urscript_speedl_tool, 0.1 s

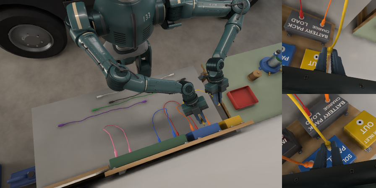R 347 745 180, 56 61 -57, 82 -50 27, 11. L 450 746 282, 33 72 -62, 88 0 47, 11. Base. Camera 1760, 5 92 39, 100 -5 0

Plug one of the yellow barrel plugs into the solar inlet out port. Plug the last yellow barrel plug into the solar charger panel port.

speedl(in_tool([-0.052, -0.006, 0.047, 0.00, 0.00, 0.00]), a=5) # right
rq_move(254) # right
speedl(in_tool([0.000, 0.000, 0.000, 0.00, 0.00, 0.00]), a=5) # left
rq_move(254) # left
set_base([0.000, 0.000, 0.00])
